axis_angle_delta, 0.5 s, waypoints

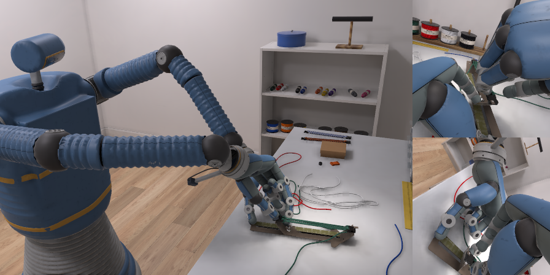R 971 -12 92, 54 7 -84, -7 100 5, 12, tips 26 48 198, 28 101 200, 11 70 120, -19 65 106. L 945 16 27, 22 -71 -67, -97 -23 -7, 50, tips 29 -25 198, 27 -131 199, 11 -72 101, -19 -69 90. Camera 1230 -939 729, -43 82 -39, 89 44 -4

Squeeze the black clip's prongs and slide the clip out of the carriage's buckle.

right position: 0.0 0.1 -0.5; rotation: -0.70 -0.03 -0.71 0.3; gripper: 1.2; thumb: 0.0 0.0 0.0; index: 0.0 0.0 0.0; middle: 0.0 0.0 0.0; ring: 0.0 0.0 0.0
left position: 0.0 0.0 -0.6; rotation: 0.90 0.42 -0.13 0.6; gripper: 3.6; thumb: -0.3 -0.8 -0.1; index: 0.2 1.4 -0.1; middle: 0.0 0.0 0.0; ring: 0.0 0.1 0.0
